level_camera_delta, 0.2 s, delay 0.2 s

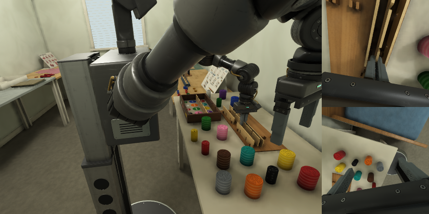R 277 229 348, 0 100 0, -86 0 -52, 110. L 422 520 885, 0 100 0, -100 0 -3, 4. Base. Camera 571, -3 41 91, 100 7 0

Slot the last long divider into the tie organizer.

R499500500 L474441534500500500496 B500500500
